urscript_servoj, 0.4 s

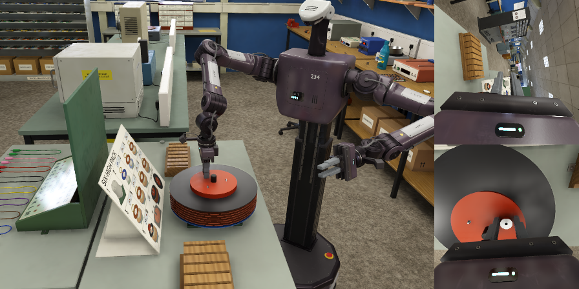R joints 113 30 -133 86 -61 22 -166, 553 -219 970, 0 0 -100, -76 -65 0, 31. L joints 37 81 -58 120 13 -9 149, 596 229 1142, 89 -44 -7, -6 -26 96, 16. Torso joints 778. Base. Camera 1569 449 1680, -77 -47 -44, -53 85 2
servoj([1.9797, 0.5177, -2.3234, 1.4957, -1.0561, 0.3852, -2.8975]) # right
rq_move(182) # right
servoj([0.6463, 1.4165, -1.0095, 2.0884, 0.2300, -0.1485, 2.6011]) # left
rq_move(219) # left
set_torso([0.778])
set_base([0.000, 0.000, 0.0000])

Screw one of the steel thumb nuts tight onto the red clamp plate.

servoj([1.9208, 0.5601, -2.2160, 1.4812, -1.1414, 0.3295, -2.4032]) # right
rq_move(254) # right
servoj([0.6457, 1.4184, -1.0097, 2.0903, 0.2316, -0.1486, 2.6012]) # left
set_base([0.000, 0.000, -0.0001])
